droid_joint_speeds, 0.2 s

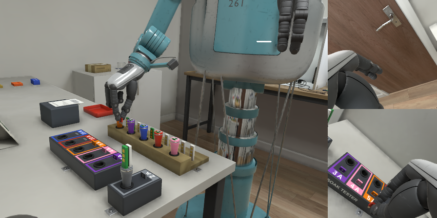R joints 3 27 -25 117 -12 -80 60, 421 -267 111, 7 -3 -100, 88 -46 8, 0, tips 15 40 124, 17 53 126, 6 45 63. L joints 72 31 -72 121 38 -98 77, 464 92 310, 0 0 -100, -100 0 0, 96, tips 15 12 123, 21 -106 124, 4 -106 125. Torso joints 361. Base. Camera 947 70 313, -89 -36 -28, -39 92 4

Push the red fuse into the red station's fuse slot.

[0.14, 0.38, 0.30, -0.34, 0.56, 0.34, -0.10, 1.00, 0.000, 0.000, 0.000, 0.000, 0.000, 0.000, 0.000, 0.000, 0.000, 0.00, 0.00, 0.00, 0.00, 0.00, 0.00, 0.00, 0.00, 0.000, 0.000, 0.000, 0.000, 0.000, 0.000, 0.000, 0.000, 0.000, 0.001, 0.000, 0.000, 0.00]
